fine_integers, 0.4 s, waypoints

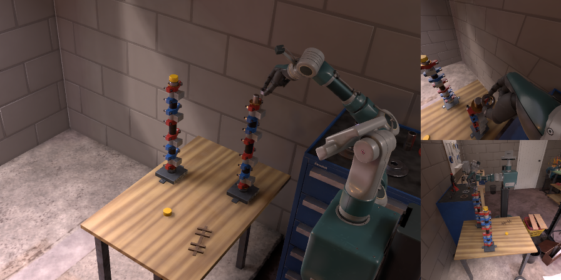R 519 -448 491, 43 26 -86, 52 -85 1, 18, tips 15 24 124, 16 68 125, 7 45 63, -10 43 56, -22 42 51. Base. Camera -70 888 1248, 42 -71 -57, -83 -55 6
51897,-44847,49096,-28008,-7964,-7577,1753,1518,2364,12404,1559,6775,12505,656,4459,6264,-1012,4334,5580,-2194,4161,5139,0,0,0

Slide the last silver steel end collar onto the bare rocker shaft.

54292,-43536,48222,-28083,-7765,-7585,268,1688,4123,11934,1775,5096,12019,656,4409,6331,-1043,4279,5591,-2127,4063,5222,20,3,1
